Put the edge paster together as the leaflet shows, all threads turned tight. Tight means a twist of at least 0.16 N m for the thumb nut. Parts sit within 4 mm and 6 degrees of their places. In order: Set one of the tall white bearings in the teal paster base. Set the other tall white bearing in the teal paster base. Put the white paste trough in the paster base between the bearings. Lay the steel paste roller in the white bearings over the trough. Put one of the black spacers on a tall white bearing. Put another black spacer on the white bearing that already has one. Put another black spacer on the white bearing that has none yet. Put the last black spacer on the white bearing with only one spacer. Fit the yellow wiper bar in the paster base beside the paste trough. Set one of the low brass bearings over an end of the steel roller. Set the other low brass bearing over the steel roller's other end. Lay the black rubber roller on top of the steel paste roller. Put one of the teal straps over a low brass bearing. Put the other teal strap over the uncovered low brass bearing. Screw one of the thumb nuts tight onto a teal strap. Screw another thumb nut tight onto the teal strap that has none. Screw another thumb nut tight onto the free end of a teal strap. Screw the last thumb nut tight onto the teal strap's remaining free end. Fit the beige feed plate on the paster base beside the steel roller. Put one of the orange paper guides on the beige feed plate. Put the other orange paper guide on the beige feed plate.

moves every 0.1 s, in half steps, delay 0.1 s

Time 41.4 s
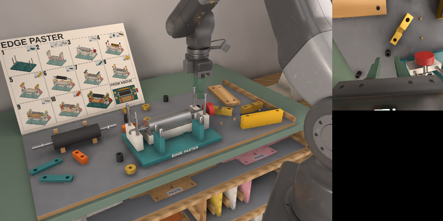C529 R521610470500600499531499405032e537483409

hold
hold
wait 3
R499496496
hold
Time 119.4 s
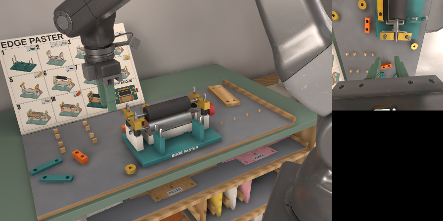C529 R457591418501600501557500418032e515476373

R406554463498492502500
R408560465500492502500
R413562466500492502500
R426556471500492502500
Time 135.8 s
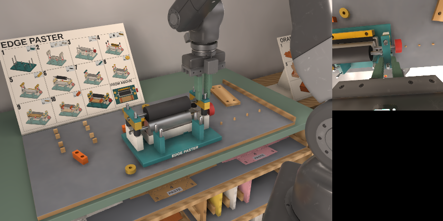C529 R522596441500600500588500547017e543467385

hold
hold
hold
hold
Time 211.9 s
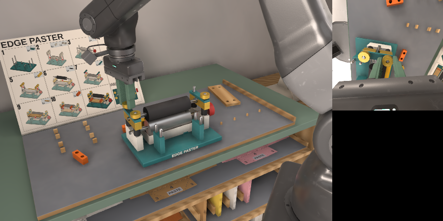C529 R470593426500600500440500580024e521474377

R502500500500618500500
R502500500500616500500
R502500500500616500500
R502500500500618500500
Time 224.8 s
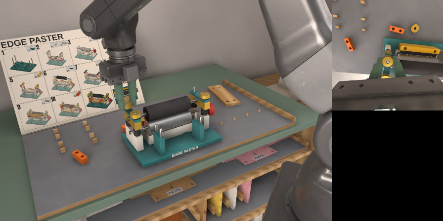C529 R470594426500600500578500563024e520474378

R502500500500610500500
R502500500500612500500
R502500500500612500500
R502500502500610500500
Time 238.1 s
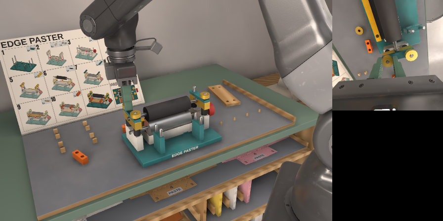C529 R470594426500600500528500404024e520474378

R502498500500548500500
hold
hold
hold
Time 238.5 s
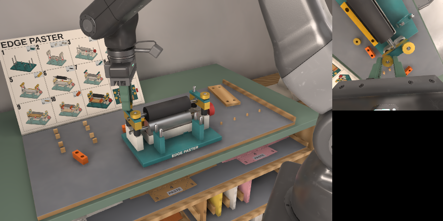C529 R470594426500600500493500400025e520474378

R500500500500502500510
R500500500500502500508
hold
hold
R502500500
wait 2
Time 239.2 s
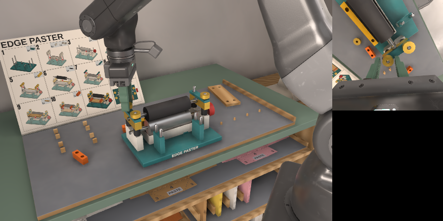C529 R470594427500600500493500400033e520474378

hold
R502482500500496500500
R503466503500486500503
R507458513500456502500
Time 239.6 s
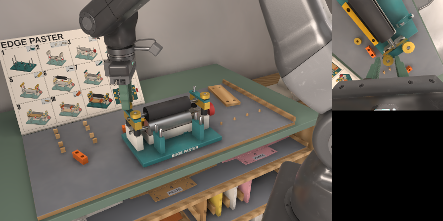C529 R470592427500600500495500400033e521474377

R511462522500426500500
R512476528500408500500
R513492532500400500500
R513504532500398500500
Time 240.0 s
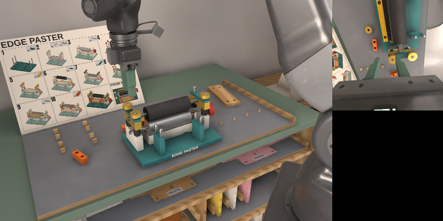C529 R472585432500600500549500413036e524472378

R513510532502398500503
R513518530502398500500
R515526530500398500500
R515532531500398500500
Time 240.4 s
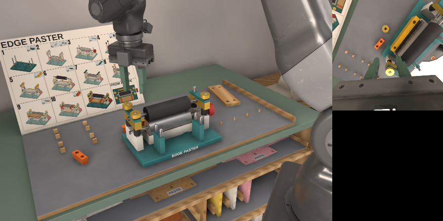C529 R475588439500600500596500470039e524474382

R513538532500398500500
R513544532500398500500
R513550530500396500500
R513554530500398502500
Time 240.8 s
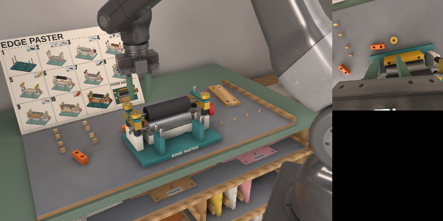C529 R477598446500600500590500544039e521478389

R513556530502400502500
R512552526502412500500
R511544520502426500500
R507532513500448500500
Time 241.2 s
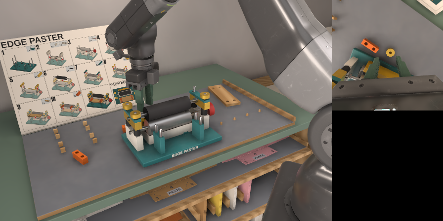C529 R479608452500600500547500588039e517485396

R506520507500468500500
R503510503500486500500
hold
hold
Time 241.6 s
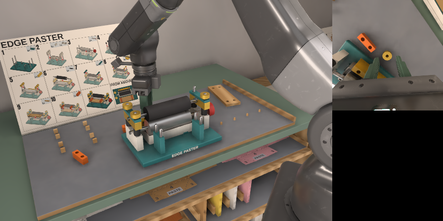C529 R480614454500600499521501598039e515488400

hold
hold
hold
R499496496
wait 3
R502510500
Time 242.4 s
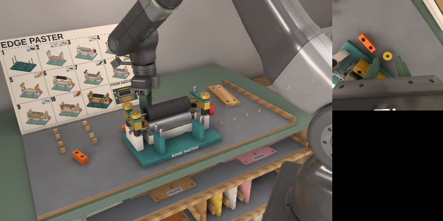C529 R480613454500600500521500598039e515488399

R502520498
R502530498
R502534498
R502528498
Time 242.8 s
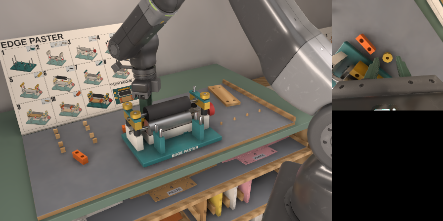C529 R480616454500600500521500598039e514490401

R500514498
R502506498
hold
hold
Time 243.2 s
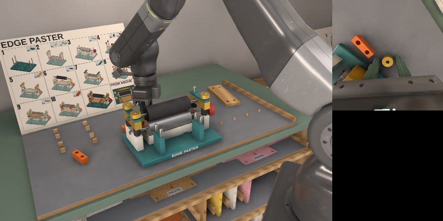C529 R480622454500600500521500598039e512493402

R500498498502500500460
hold
hold
R502498500
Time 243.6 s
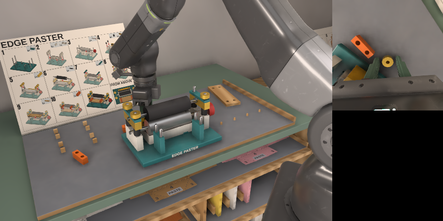C529 R480622454500600500521500598039e512493402

hold
hold
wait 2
R502482498
R503460497500494500500
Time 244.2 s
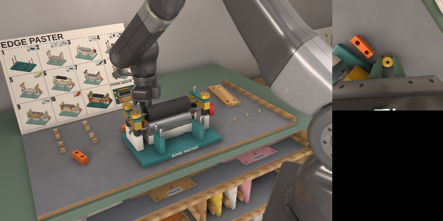C529 R480622454500600500521500598024e512493402

R520432496500474500500
R538412496500450500500
R558404493500426500500
R568408491500406500500
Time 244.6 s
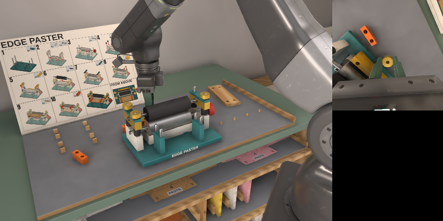C529 R484609454500600500502500600024e519484398

R574418492500398500500
R576426491500396498500
R576436491500396498500
R574446492500398500500
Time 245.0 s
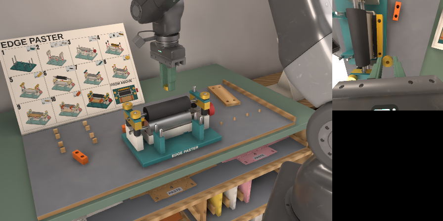C529 R497593453499600500443499582024e533473390

R566458492500408500500
R556466494500424498500
R538480496502446498500
R521490495502466500500
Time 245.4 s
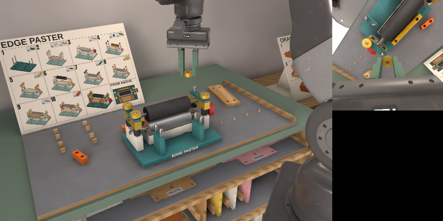C529 R514581451500600500402500519024e544467384

R511496495500484500500
hold
hold
hold
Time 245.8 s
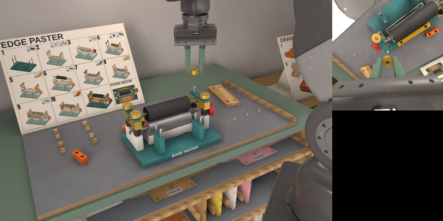C529 R517580451500600500400500504024e546466383

R500516498
R500534498
R500536500
R500530498
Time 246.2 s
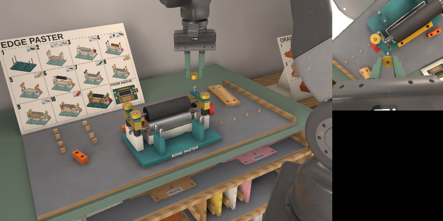C529 R516585451500600500400500504024e544467385

R502522498
R502516498
R502512498
R502512498
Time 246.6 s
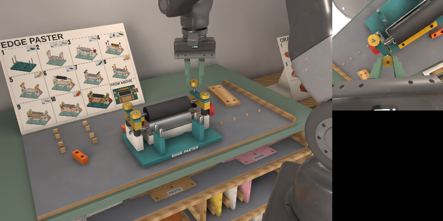C529 R517589451500600500400500504024e542468388

R500512498
R500512498
R502508498
R502506498500508500500
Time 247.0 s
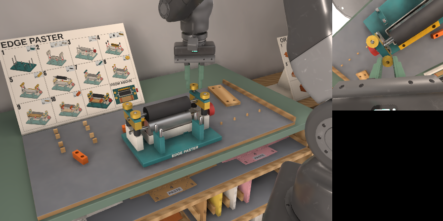C529 R517593451500600500400500504024e541469389

R500502500500548500500
R500500500500592500500
R500500500500614500500
R500500500500620500500
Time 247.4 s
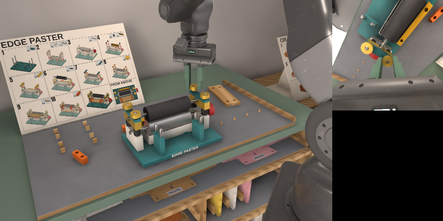C529 R516593451500600500412500547024e541470389

R500500500500620500500
R500500500500620500500
R500500500500618500500
R502500500500618500500
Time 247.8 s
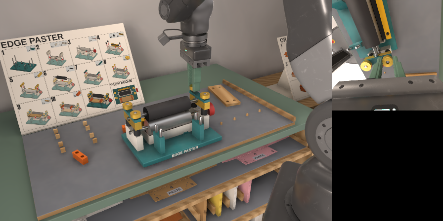C529 R516593451500600500470500595024e541470389

R502500500500620500500
R502500500500620500500
R502500500500618500500
R502500498500618500500
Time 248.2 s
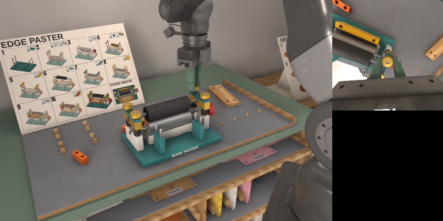C529 R516593451500600500564500577024e541470389

R502500498500620500500
R502500498500620500500
R502500498500618500500
R502500498500618500500
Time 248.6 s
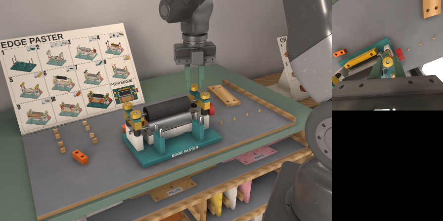C529 R517593451500600500600500500024e541470389

R502500498500618500500
R502500498500618500500
R500500498500620500500
R500500498500620500500
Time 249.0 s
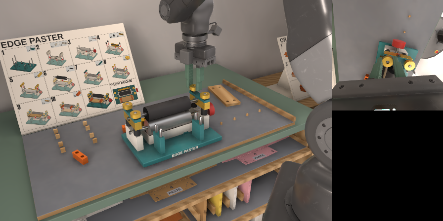C529 R517593451500600500564500423024e541470389

R500500498500618502500
R500500498500610502500
R500498498500570500500
R500498498500526500500
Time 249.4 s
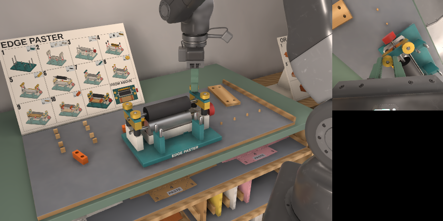C529 R517593451500600500487500401024e541470389

hold
hold
R500500500500500500510
R500500500500500500508
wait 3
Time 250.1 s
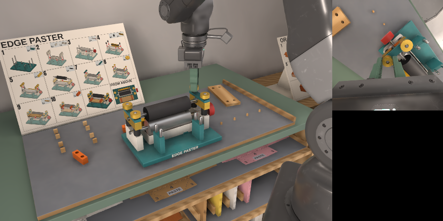C529 R517593451500600500482500402024e541470389

hold
R502498498500492500500
R501496496500452500500
R501496496500410500500
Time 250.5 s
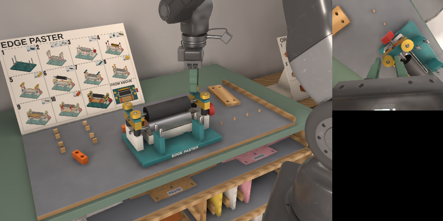C529 R517593451500600500485500401032e541470390

R502498498500390500500
R500498498500386502500
R500498498500384502500
R502498498500384500500
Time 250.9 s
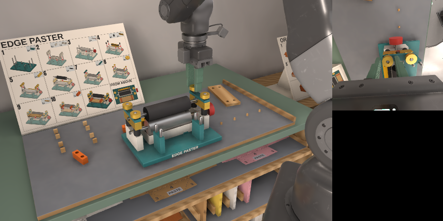C529 R516593451500600500556500417032e541470389

R502500498502384500500
R502500498500384500500
R502498498500386500500
R500498498500386500500
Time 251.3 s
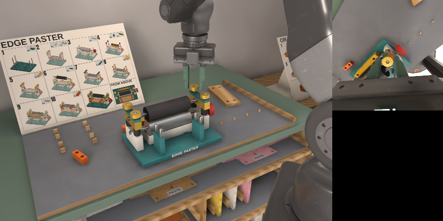C529 R517593451500600500599500488032e541469389

R500498498502384500500
R502498498502384500500
R502498498500386500500
R502500498500386500500
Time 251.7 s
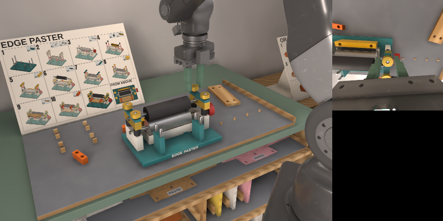C529 R516593451500600500574500567032e541469389

R500500498500384500500
R502498498502384500500
R502498498502384500500
R502498498500384500500
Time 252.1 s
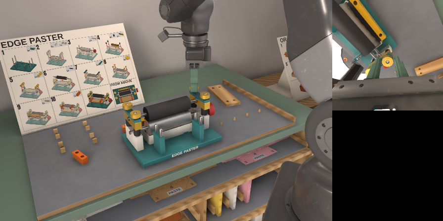C529 R517593451500600500498500600032e541470389

R500498498500386500500
R500498498500386500500
R502498498502384500500
R502500498502392500486
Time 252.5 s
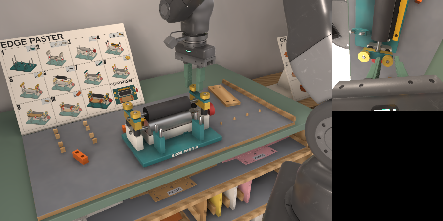C529 R516593451500600499423500564032e541470389

R502500498500432500500
hold
hold
hold
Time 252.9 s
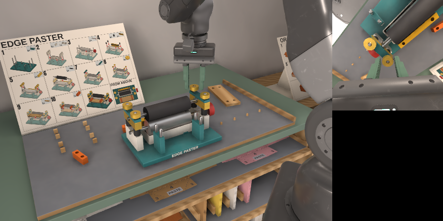C529 R517593451500600500402500517032e541470389

hold
R502498498500508500500
R502498498500548500500
R502498498500592500500
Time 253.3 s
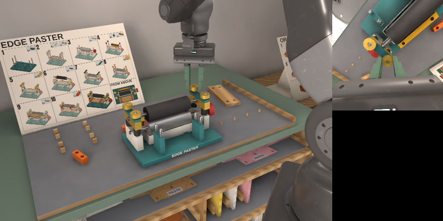C529 R517593451500600500402500520024e541470389

R502498498500612500500
R502498498500616500500
R502498498500616500500
R502498498500616500500
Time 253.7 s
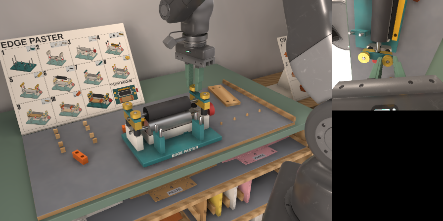C529 R517593451500600500442500582024e541470389

R500498498500618500500
R500498498500618500500
R500498498500616500500
R502498498500616500500
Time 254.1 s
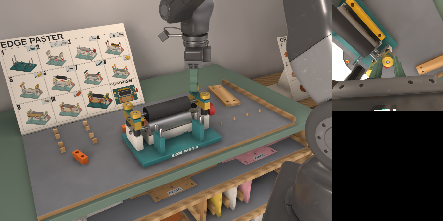C529 R517593451500600500525500597024e541470389

R502498498500618500500
R502498498500618500500
R502498498500618500500
R502498498500616500500
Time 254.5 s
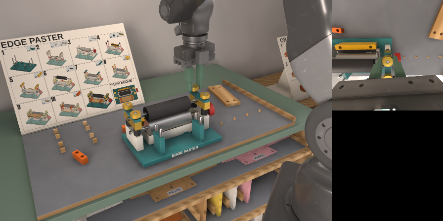C529 R517593451500600500590500543024e541470389

R502498498500616500500
R502498498500618500500
R502498498500618500500
R502498498500616500500
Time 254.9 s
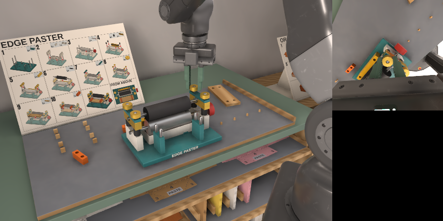C529 R517593451500600500591500459024e541470389

R502498498500616500500
R502498498500618500500
R502498498500618500500
R502498498500610500500
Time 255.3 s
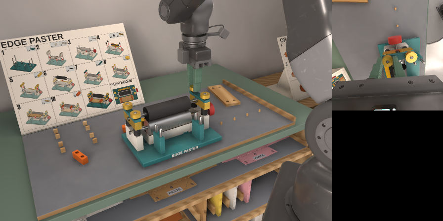C529 R517593451500600500528500404024e541470389

R502498498500568500500
R502498498500526500500
hold
hold
